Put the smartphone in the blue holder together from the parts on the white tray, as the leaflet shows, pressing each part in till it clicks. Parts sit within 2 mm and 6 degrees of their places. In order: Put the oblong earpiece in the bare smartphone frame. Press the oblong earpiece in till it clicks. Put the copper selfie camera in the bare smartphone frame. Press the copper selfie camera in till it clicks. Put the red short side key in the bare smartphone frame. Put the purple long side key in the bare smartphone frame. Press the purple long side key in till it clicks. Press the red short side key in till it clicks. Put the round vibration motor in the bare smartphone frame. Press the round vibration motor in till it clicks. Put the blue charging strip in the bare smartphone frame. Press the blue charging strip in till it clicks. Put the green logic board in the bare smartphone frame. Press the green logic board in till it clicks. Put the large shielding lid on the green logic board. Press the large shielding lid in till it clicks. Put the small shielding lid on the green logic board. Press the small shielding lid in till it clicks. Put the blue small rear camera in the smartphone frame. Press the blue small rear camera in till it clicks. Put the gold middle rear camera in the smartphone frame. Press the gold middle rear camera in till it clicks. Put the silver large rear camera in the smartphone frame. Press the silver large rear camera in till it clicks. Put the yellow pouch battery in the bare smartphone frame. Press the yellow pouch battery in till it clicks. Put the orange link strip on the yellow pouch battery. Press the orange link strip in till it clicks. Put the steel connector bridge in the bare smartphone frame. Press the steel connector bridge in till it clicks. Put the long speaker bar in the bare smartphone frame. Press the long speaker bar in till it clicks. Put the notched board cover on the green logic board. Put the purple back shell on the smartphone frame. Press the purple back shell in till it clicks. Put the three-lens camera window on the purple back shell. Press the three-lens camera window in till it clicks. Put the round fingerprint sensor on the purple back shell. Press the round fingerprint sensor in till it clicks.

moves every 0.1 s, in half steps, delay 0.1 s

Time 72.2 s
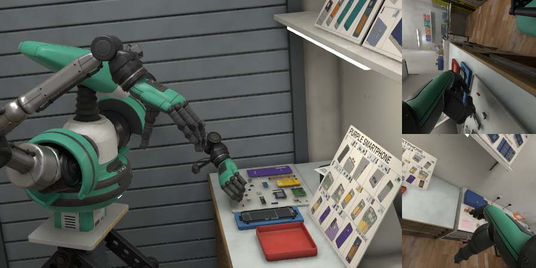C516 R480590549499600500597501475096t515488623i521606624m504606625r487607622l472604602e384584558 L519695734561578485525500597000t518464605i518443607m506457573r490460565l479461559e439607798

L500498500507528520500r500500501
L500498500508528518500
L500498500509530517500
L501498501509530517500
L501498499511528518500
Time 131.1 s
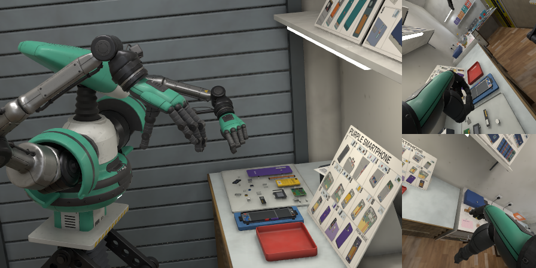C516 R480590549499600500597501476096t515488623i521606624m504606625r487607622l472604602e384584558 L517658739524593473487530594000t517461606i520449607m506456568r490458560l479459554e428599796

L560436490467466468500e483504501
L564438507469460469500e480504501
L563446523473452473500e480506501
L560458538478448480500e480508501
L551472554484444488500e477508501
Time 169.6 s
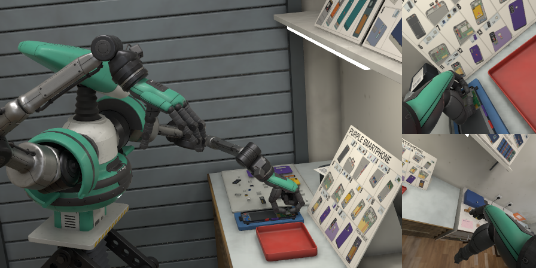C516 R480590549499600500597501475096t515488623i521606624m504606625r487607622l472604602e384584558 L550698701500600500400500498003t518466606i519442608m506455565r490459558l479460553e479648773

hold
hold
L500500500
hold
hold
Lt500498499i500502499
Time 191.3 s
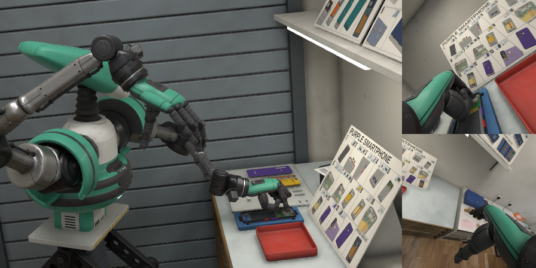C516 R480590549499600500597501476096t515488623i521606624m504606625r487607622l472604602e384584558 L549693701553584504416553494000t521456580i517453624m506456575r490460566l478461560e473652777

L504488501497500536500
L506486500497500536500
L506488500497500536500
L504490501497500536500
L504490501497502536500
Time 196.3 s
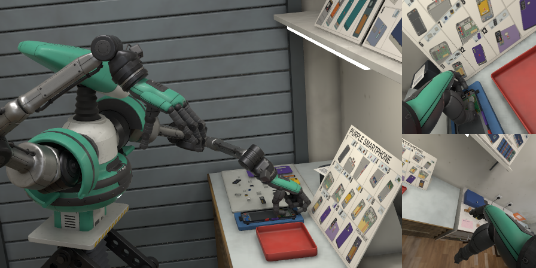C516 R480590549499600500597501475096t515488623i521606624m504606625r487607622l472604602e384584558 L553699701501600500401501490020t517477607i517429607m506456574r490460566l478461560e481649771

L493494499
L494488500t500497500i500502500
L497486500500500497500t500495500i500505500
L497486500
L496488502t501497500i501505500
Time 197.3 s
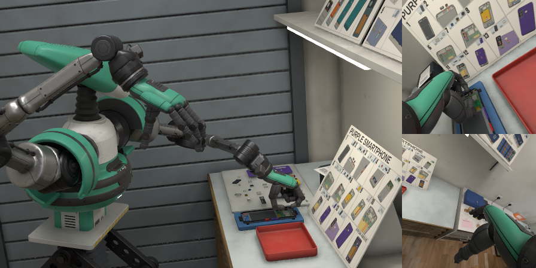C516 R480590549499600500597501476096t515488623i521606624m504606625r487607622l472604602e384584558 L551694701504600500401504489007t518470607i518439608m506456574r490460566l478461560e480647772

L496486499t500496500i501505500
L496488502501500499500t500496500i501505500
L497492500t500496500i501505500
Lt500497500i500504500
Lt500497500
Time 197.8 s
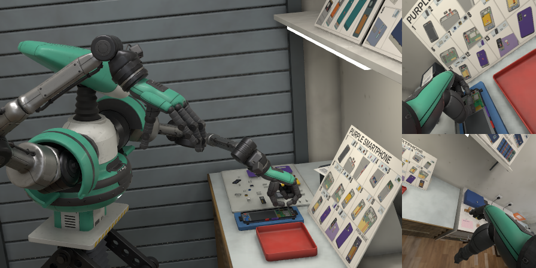C516 R480590549499600500597501475096t515488623i521606624m504606625r487607622l472604602e384584558 L550692701505600501401505489000t518464607i519447608m506456574r490460566l478461560e480647773

Lt500497500
L500502500t500496500
L500514500499500499500t500495500
L500526500t500499499i500502499
L499532501t500498498i501504498m500500498r500500498l501500498
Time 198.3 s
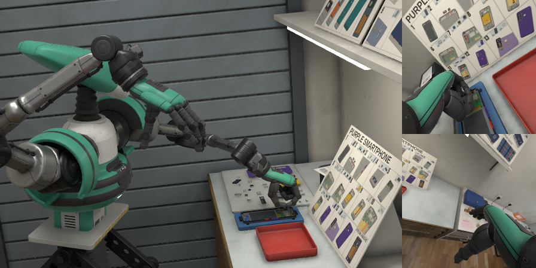C516 R480590549499600500597501475096t515488623i521606624m504606625r487607622l472604602e384584558 L550693701505600500401505489000t518460607i519448608m506456574r490460566l478461560e480647773

L500528500m500500497r500500497l501500497
L500520500m500500497r500500497
L500514500m500500497r500500497l500500498
L500510500m500500497r500499498l500499498
L500510500r500499498
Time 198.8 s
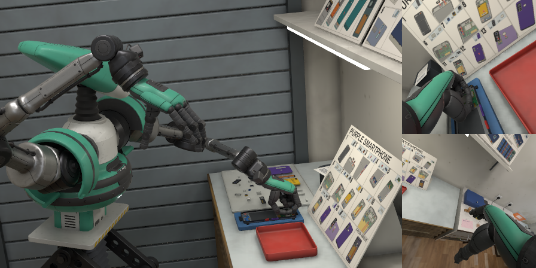C516 R480590549499600500597501476096t515488623i521606624m504606625r487607622l472604602e384584558 L550699701505600500401505489000t517461606i520449608m506456570r490460562l479461557e479649773

Lt500496498i500504498m500500498r500499498l500499498
Lt501496498m500500497r500499498l500499498
Lr500499497l500499498
Lm500499498l500499498
Lm500499498
L499498501e503492503
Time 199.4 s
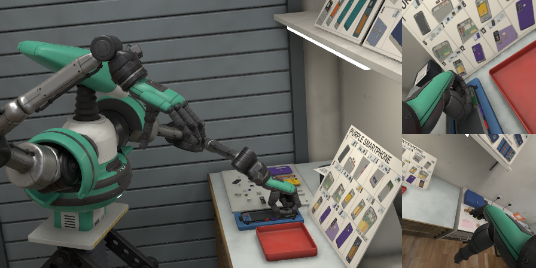C516 R480590549499600500597501476096t515488623i521606624m504606625r487607622l472604602e384584558 L550699701506600500401506489000t517461606i519450607m506456566r490458558l478459553e479649773

L499488501r499500499
L500476500
L500466500i501503498
L500464500
L499470501
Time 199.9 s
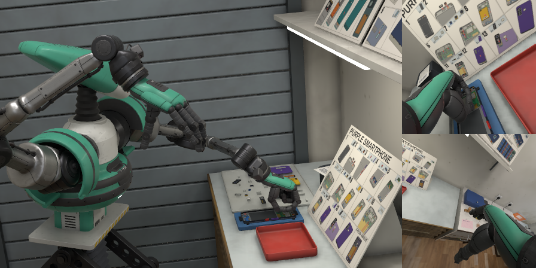C516 R480590549499600500597501476096t515488623i521606624m504606625r487607622l472604602e384584558 L550695701505600500401505489000t518461606i519450607m506455565r490458557l478459552e479647773

L500482500
hold
Lt500497499i500502499
Lm500501501r500500501l501501501
L499498504t500498499i500501499m500501502r500500502
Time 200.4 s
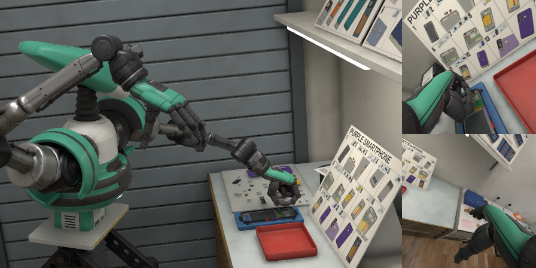C516 R480590549499600500597501476096t515488623i521606624m504606625r487607622l472604602e384584558 L550692701505600500401505489000t517461606i520450607m506455565r490458557l478459552e480646773

L493496523500504500500t500500499i500498499m500501504l500500502
L484492547500510500500t500504500i499493500m500500506r500502503l500500502
L474492573499518501500t500507501i499490501m500500506r501503504l501501505
L469494591500524503500t500506501m500500505r500502504l501502505
L466496599500526503500t500503500i499496500m500500502r500500502l501501503
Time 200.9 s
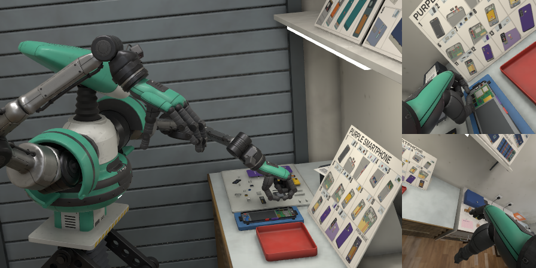C516 R480590549499600500597501476096t515488623i521606624m504606625r487607622l472604602e384584558 L546690712505600500400505498002t517465606i519441608m506456572r490461562l479460557e473642781

L465498601500526503500m500500502r500500502l500500502
L465500601500526503500r500500502l500500501
L465502601500528503500
L465504601500528503500r500499501
L467502602500526503500e433426512
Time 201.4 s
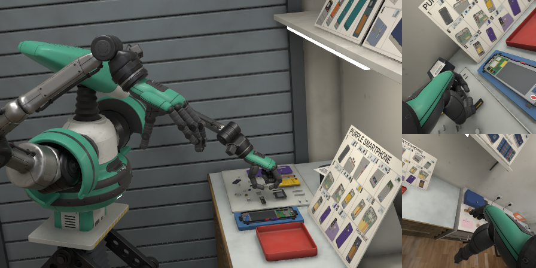C516 R480590549499600500597501475096t515488623i521606624m504606625r487607622l472604602e384584558 L537690737503600499402503522004t517467606i518439608m506457574r490461565l479461560e452620796

L467504602500526503500e438438506
L468506601500526503500
L470512595501526501500
L474518585501524501500
L480524563501522501500
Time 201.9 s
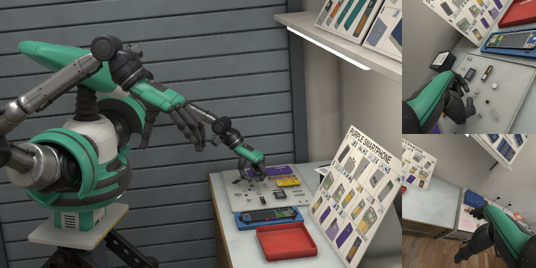C516 R480590549499600500597501476096t515488623i521606624m504606625r487607622l472604602e384584558 L529692763501600500410501543004t517467606i518439608m506457574r490460566l479461560e438605798

L488528537501516501500
L494520516500510500500
hold
hold
hold
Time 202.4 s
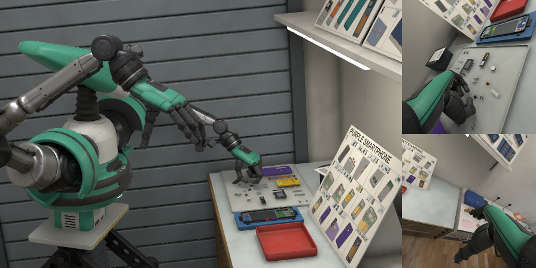C516 R480590549499600500597501476096t515488623i521606624m504606625r487607622l472604602e384584558 L527697770501600500414501551004t517467606i518439608m506457574r490460566l479461560e435607798

hold
L500512500501500501500
L500524500
L500526500
L500522500
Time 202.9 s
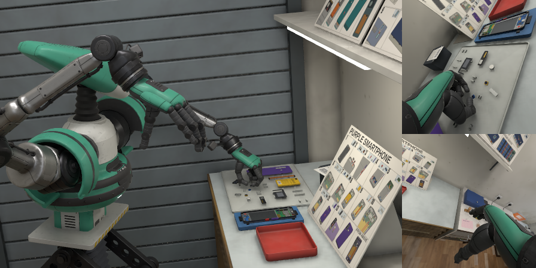C516 R480590549499600500597501475096t515488623i521606624m504606625r487607622l472604602e384584558 L527700770500600500414500552004t517467606i518439608m506457574r490460566l479461560e436608798

L500516500
L500510500
L499504501
hold
L500500500499500501500
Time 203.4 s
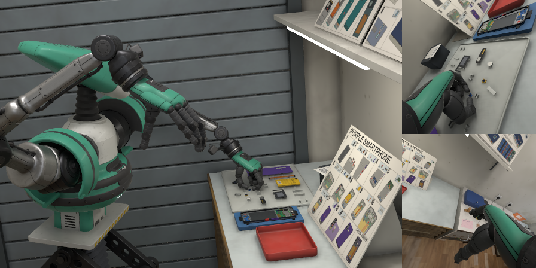C516 R480590549499600500597501475096t515488623i521606624m504606625r487607622l472604602e384584558 L527703770500600500414500551004t517467606i518439608m506457574r490460566l479461560e438609798

hold
hold
Lt500498500i500503500
Lt500495500i500505500
hold
Li500505500
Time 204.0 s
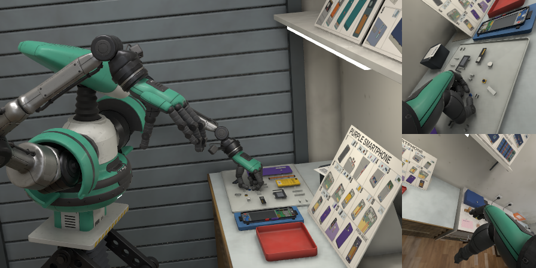C516 R480590549499600500597501476096t515488623i521606624m504606625r487607622l472604602e384584558 L527703770499600500414500551001t517465606i518441608m507457574r490460566l479461560e438610799

Li500505500
Lt500503500i500501500
Lt501500498i501502498m500500499r500500499l500500499
Lt501498498i501503497m500500497r500500497l501500497
Lt501496498i501504498
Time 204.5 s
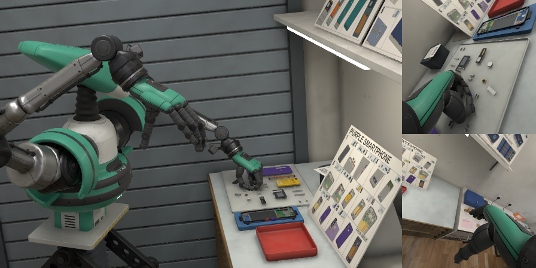C516 R480590549499600500597501475096t515488623i521606624m504606625r487607622l472604602e384584558 L527703770499600500414499551000t517464606i519445608m507457574r490460566l479461560e438610799

L500496500t500496499m500500497r500500497l501500497
L500492500m500500497r500500497
L500488500m500500497r500500497l500500498
L500484500m500500497r500500497l500500498
L500480500
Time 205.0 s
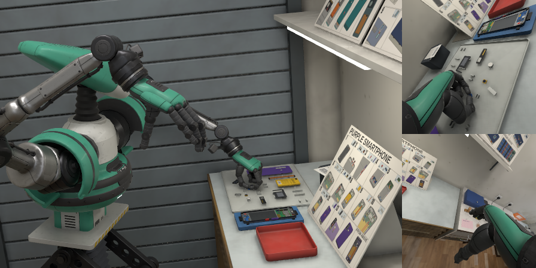C516 R480590549499600500597501476096t515488623i521606624m504606625r487607622l472604602e384584558 L527701770499600500414500551000t518464606i519446608m507456569r490460561l479461555e438609798

L500478500m500500497r500499498l500499498
L500484500
hold
Lm500499499r499499499l500499499
hold
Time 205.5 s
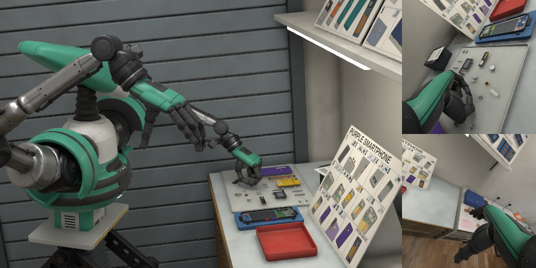C516 R480590549499600500597501475096t515488623i521606624m504606625r487607622l472604602e384584558 L527698770499600500414500551000t518464606i519446608m507456565r490459558l479460553e436608798

L500496497500498500500
L504480487500494500500
L507462471500490500500
L517460440500484500500
L524470411500480500500e531500496
L529482397500476500500e541528500
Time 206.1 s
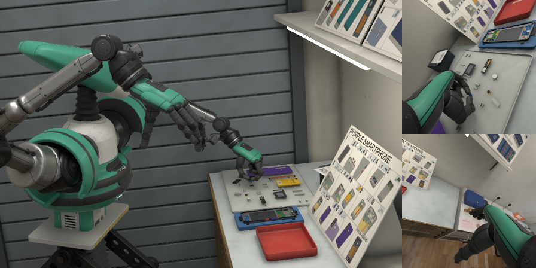C516 R480590549499600500597501476096t515488623i521606624m504606625r487607622l472604602e384584558 L528692764499600500411499545000t518464606i519446608m507456565r490459557l478459552e437605798

L532490397500474500500e548550501
L533494395500474500500
L533498395499476499500
L533498395500474497500
L532502397500474497500
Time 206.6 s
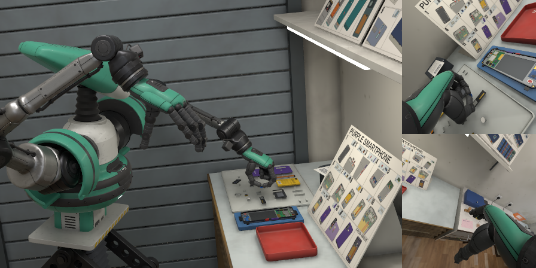C516 R480590549499600500597501475096t515488623i521606624m504606625r487607622l472604602e384584558 L536690737499600500403499526000t518464606i519446608m507456565r490459557l478459552e450618797

L531508401500476500500
L527516411500476500500
L520526434500480500500
L512530460501486499500
L504522484501492499500
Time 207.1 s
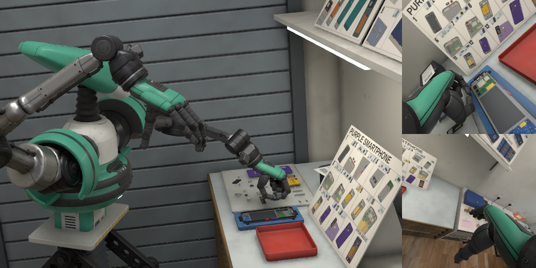C516 R480590549499600500597501475096t515488623i521606624m504606625r487607622l472604602e384584558 L543693714499600500400499505000t518464606i519446608m507456565r490459557l478459552e469640785

L500510494
hold
hold
L499506501500498500500
L499512501500494500500
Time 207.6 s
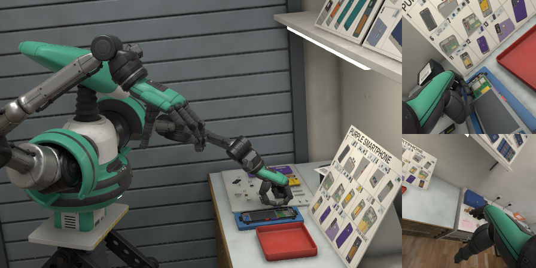C516 R480590549499600500597501475096t515488623i521606624m504606625r487607622l472604602e384584558 L544696712500600500400500502000t518464606i519446608m507456565r490459557l478459552e470643783

L499514501500494500500
L497512500500494500500
L497510500
L499506499500498500500
L500504500
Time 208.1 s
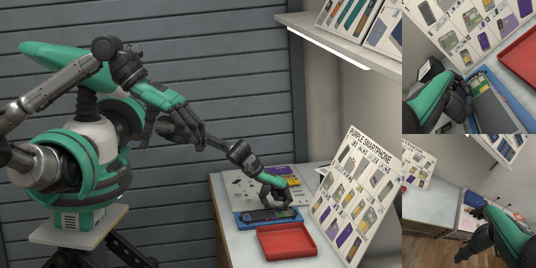C516 R480590549499600500597501475096t515488623i521606624m504606625r487607622l472604602e384584558 L544699712500600500400500497000t518464606i519446608m507456565r490459557l478459552e470645782

hold
hold
hold
Lt501498499i500502499
Lt500501500i500501500
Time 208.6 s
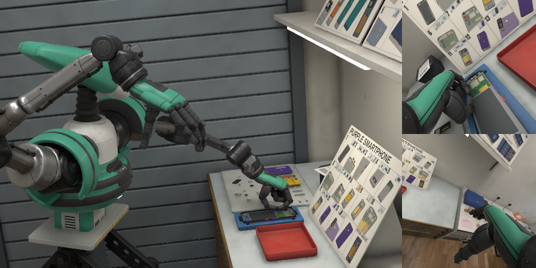C516 R480590549499600500597501475096t515488623i521606624m504606625r487607622l472604602e384584558 L544699712500600500400500497000t518464606i519446608m507456565r490459557l478459552e470645782

Li500499500
Lt500502500i500498500
Lt500503500i500497500
L500498500t500501500
Li500497500m500501504r500501503l500501503
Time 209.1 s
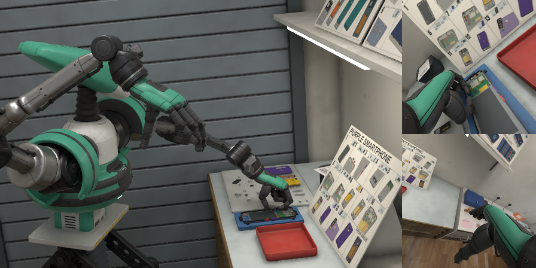C516 R480590549499600500597501476096t515488623i521606624m504606625r487607622l472604602e384584558 L544699712500600500400500497001t518466606i519444608m507456565r490459557l478459552e470645782

Li499498500m500500506r500501506
L500496500i499498500m500501507
L500492500m500500505r500500504l500500502
L500490500499502499500
L497494500499508499500m500500502r500500502l500500502
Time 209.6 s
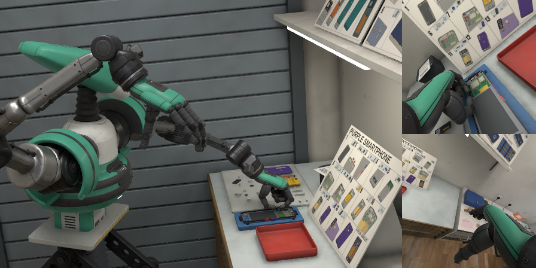C516 R480590549499600500597501475096t515488623i521606624m504606625r487607622l472604602e384584558 L544698712500600500400500497002t518466606i518440608m507457572r490460563l478460555e471645782

L497500500500508500500r500500502
L499506501l501500502
L497508500499502501500
L494506500
L494502500l500501501
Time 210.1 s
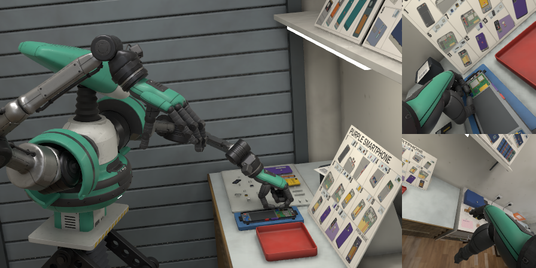C516 R480590549499600500597501475096t515488623i521606624m504606625r487607622l472604602e384584558 L543699712500600499400500501003t518466606i518440608m507457574r490460566l479460558e470644783

L494500500
hold
hold
L503498500
L506498500e506494497
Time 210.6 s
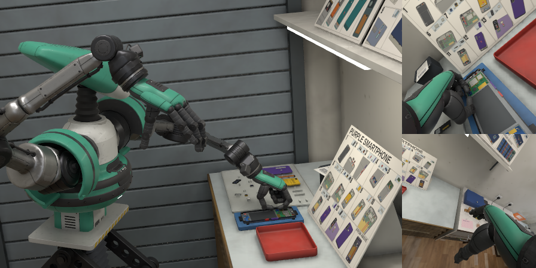C516 R480590549499600500597501475096t515488623i521606624m504606625r487607622l472604602e384584558 L542699712500600499400500501003t518466606i518440608m507457574r490460566l478461559e469644784

L507496501
L504490501
L501484501t500496500i501505500
L500474500
L503470500i501505500
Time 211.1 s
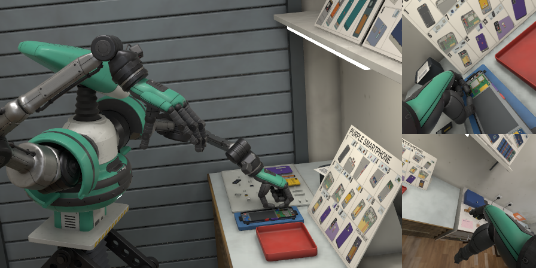C516 R480590549499600500597501475096t515488623i521606624m504606625r487607622l472604602e384584558 L543697712500600499400500501001t518465606i518441608m507457574r490460566l478461559e470643784

L501470499t500498500i500505500
L501478499
L500488500t500498500
Lt500497500
Lt500496500
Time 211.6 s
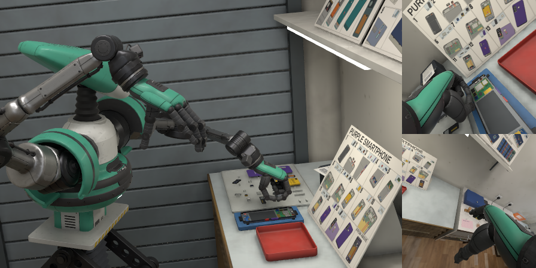C516 R480590549499600500597501475096t515488623i521606624m504606625r487607622l472604602e384584558 L544692712500600499400500501000t518461606i519448608m507457574r490460566l478461559e470641784

Lt500500499i500502499
L500506500t500498499i501504498m500500498r500500498l501500499
L500518500501498499500m500500497r500500497l501499498
L500528500t500498499m500500497r500500497l501500497
L500530500m500500497r500500497l500500498
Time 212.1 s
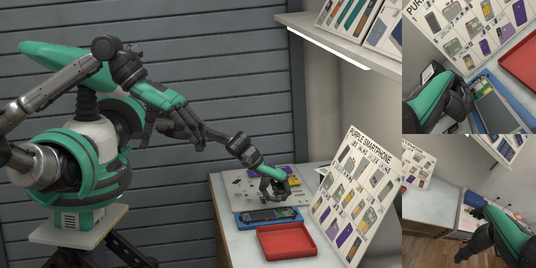C516 R480590549499600500597501475096t515488623i521606624m504606625r487607622l472604602e384584558 L544693712500600499400500501000t517460607i519449608m507457572r490460564l479461558e470642784

L500524500m500500497r500499498l500500498
L501516501r500499498l500499499
L500512500
L500510500
L500508500t500497498i500503498
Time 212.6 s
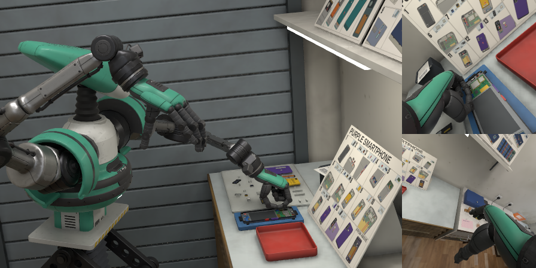C516 R480590549499600500597501475096t515488623i521606624m504606625r487607622l472604602e384584558 L544698712500600500400500500000t517460606i520449608m507457569r490459561l479460555e470644783

L500506500501500501500t501496498i501504498m500499498r500499498l500500498
hold
Lm500500497r500499498l500499498
Lm500500498r500499498
L499500499
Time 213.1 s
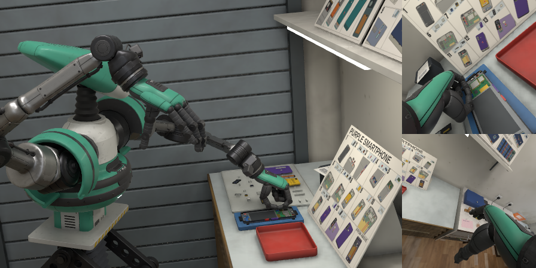C516 R480590549499600500597501476096t515488623i521606624m504606625r487607622l472604602e384584558 L544699712500600500400500500000t518460606i520450607m507456566r490458559l478459553e470644783

L499492499
L499480499
L500468500m500500499l500500499
L499466501
L499468501
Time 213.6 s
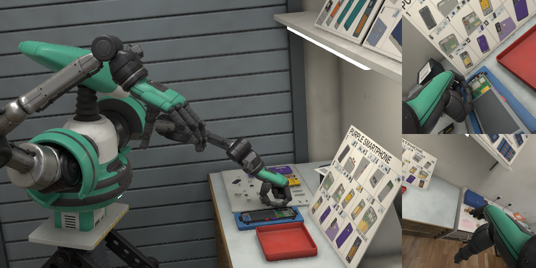C516 R480590549499600500597501475096t515488623i521606624m504606625r487607622l472604602e384584558 L544696712500600500400500500000t518460606i520450608m507456565r490458558l478459553e470643783

L500478500
L500488500l501500500
hold
Lt500498499i499502499m500500501l501500501
Lm500500502r500501501l500501502
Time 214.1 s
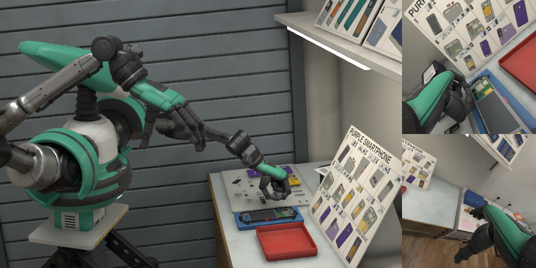C516 R480590549499600500597501475096t515488623i521606624m504606625r487607622l472604602e384584558 L544691712500600500400500500000t518460606i520450608m507456564r490458558l478459552e471642783

L500506500i500501499m500500503r500501502l500501502
L500520500500498500500t500498499
L500532500r500500501
L500532500
L500526500m500500501r500500501
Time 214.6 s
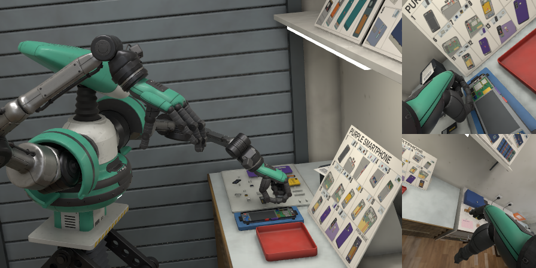C516 R480590549499600500597501475096t515488623i521606624m504606625r487607622l472604602e384584558 L544694712500600500400500500000t517460606i520449608m507456567r490458560l478460554e471643783

L500518500l501500501
L500514500
L500510500
L500508500
Lt500497498i500503498m500500499r500500499l500500499
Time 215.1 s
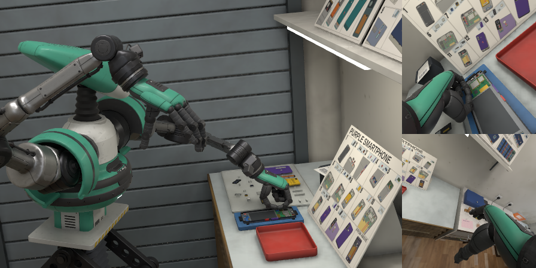C516 R480590549499600500597501476096t515488623i521606624m504606625r487607622l472604602e384584558 L544699712500600500400500500000t517460606i520449607m507456568r490458561l479460555e470644783

Lm500500498r500500498
Lt501496499i500504499m500500497l500499498
Lr499499498
L499500501
L499492501l500500499
